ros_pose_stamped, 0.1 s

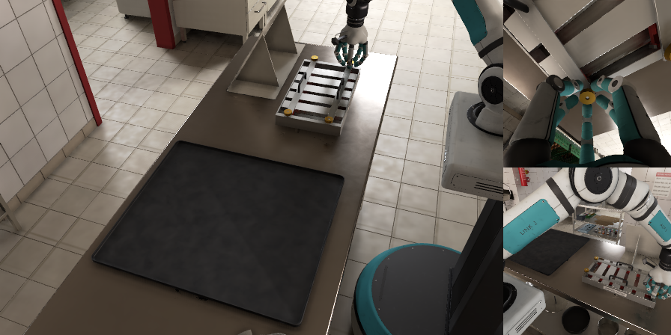R 510 -442 63, 0 0 -100, 10 -99 0, 31, tips 0 -24 147, 22 -7 146, 14 19 147, -13 19 146, -22 -7 146. Base. Camera 296 1046 933, 28 -66 -69, -93 -36 -4
pose: {position: {x: 0.5099, y: -0.4425, z: 0.0625}, orientation: {x: 0.999, y: 0.050, z: -0.002, w: 0.000}}
gripper: {position: 0.0311}
thumb: {thumb_x: 0.0000, thumb_y: -0.0239, thumb_z: 0.1467}
index: {index_x: 0.0225, index_y: -0.0073, index_z: 0.1465}
middle: {middle_x: 0.0139, middle_y: 0.0193, middle_z: 0.1466}
ring: {ring_x: -0.0134, ring_y: 0.0187, ring_z: 0.1461}
little: {little_x: -0.0222, little_y: -0.0071, little_z: 0.1463}
base: {forward: 0.0000, left: 0.0000, turn_left: 0.000}

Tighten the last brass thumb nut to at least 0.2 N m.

pose: {position: {x: 0.5101, y: -0.4427, z: 0.0623}, orientation: {x: 0.961, y: 0.278, z: -0.002, w: 0.000}}
gripper: {position: 0.0308}
index: {index_x: 0.0224, index_y: -0.0072, index_z: 0.1465}
middle: {middle_x: 0.0143, middle_y: 0.0188, middle_z: 0.1466}
ring: {ring_x: -0.0128, ring_y: 0.0184, ring_z: 0.1461}
little: {little_x: -0.0218, little_y: -0.0074, little_z: 0.1463}
base: {forward: 0.0001, left: -0.0001, turn_left: 0.000}
